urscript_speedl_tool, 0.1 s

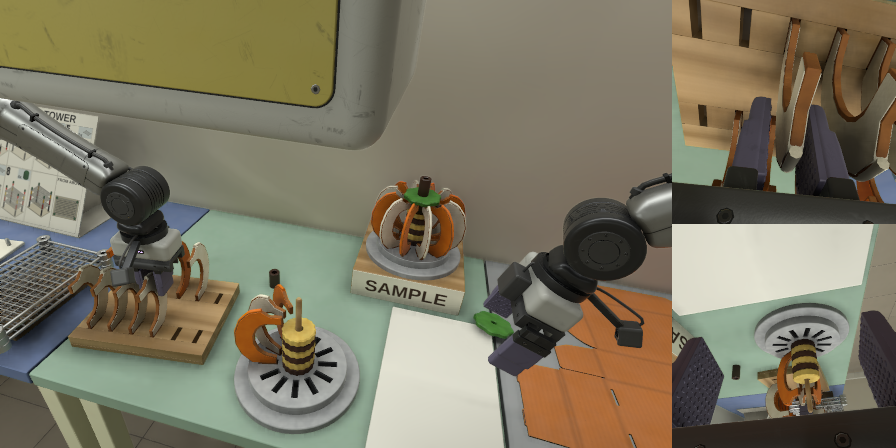R 246 381 376, -33 94 9, -26 0 -97, 94. L -288 464 540, 0 100 0, -99 0 11, 20. Base. Camera 577, 3 52 86, 100 -6 0

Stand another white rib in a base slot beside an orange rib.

speedl(in_tool([0.000, 0.000, 0.000, 0.00, 0.00, 0.00]), a=5) # right
rq_move(1) # right
speedl(in_tool([0.000, 0.000, 0.000, 0.00, 0.00, 0.00]), a=5) # left
rq_move(255) # left
set_base([0.000, 0.000, 0.00])
